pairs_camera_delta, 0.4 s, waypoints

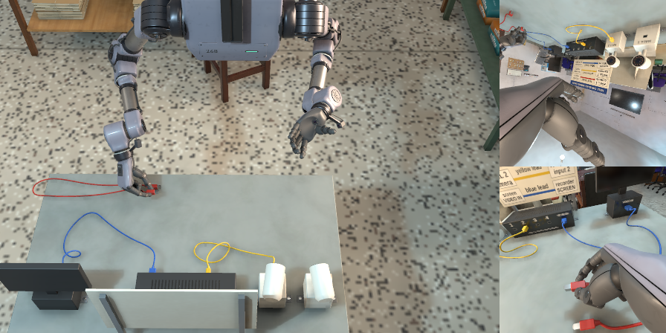R -343 83 1844, 64 52 56, -39 85 -35, 0, tips 13 36 124, 21 57 125, 5 45 63, -12 43 56, -28 40 51. L 198 -72 1622, 10 41 -91, 82 -55 -16, 96, tips 15 12 123, 26 -105 124, 5 -106 125, -16 -106 122, -40 -102 103. Base. Camera 1605, 1 -59 -81

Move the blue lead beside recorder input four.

R: position x=+16 y=+41 z=-38 rotation rx=+13.4 ry=+19.4 rz=+2.4 grip=-1 thumb thumb_x=+6 thumb_y=+24 thumb_z=-10 index index_x=-2 index_y=-24 index_z=-12 middle middle_x=+0 middle_y=+0 middle_z=+0 ring ring_x=+0 ring_y=+0 ring_z=+0 little little_x=+0 little_y=+0 little_z=+0 | L: position x=+0 y=+0 z=+0 thumb thumb_x=+0 thumb_y=+0 thumb_z=+0 | base forward=+0 left=+0 turn_left=+0.0
